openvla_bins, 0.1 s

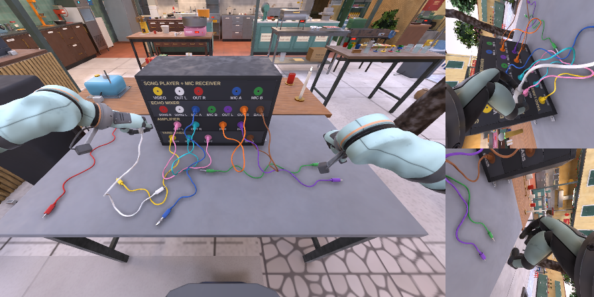R 334 14 441, 53 55 65, -3 -75 66, 14, tips 14 21 91, 14 58 91, 5 37 62. L -264 -55 487, -15 23 96, -93 29 -21, 0, tips 14 -31 88, 16 -47 92, 6 -38 53. Base. Head 0 35. Camera 521, 0 -70 -71

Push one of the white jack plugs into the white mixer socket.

128 128 128 128 128 128 45 128 128 128 128 128 128 128 128 128 143 120 136 126 137 139 0 128 128 128 128 128 128 128 128 128 128 128 128 128 128
